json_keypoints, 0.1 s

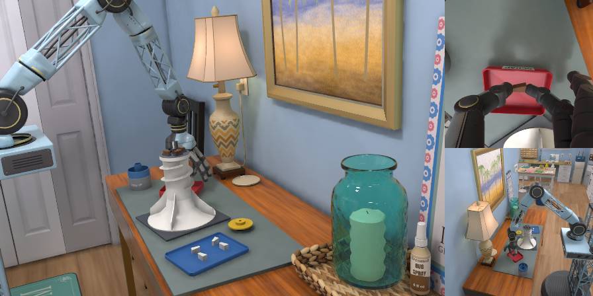R 656 30 838, 0 0 -100, 74 -67 0, 20, tips 0 -22 175, 30 95 176, 0 21 177, -30 95 176. Camera -22 -1596 1414, 45 85 -26, 87 -49 -8
{"arm": {"points": [656.0, 30.1, 958.1, 640.9, 43.0, 838.1, 670.4, 16.2, 838.1], "thumb": [0.0, -22.5, 175.0], "index": [30.3, 95.3, 176.3], "middle": [0.0, 20.7, 177.2], "ring": [-30.3, 94.7, 176.1]}}

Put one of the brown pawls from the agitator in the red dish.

{"arm": {"points": [659.2, 33.2, 931.3, 649.7, 41.0, 811.3, 668.3, 24.2, 811.3], "thumb": [0.0, -12.1, 171.3], "index": [30.3, 95.2, 176.4], "middle": [0.0, 4.8, 170.9], "ring": [-30.3, 94.3, 176.3]}}
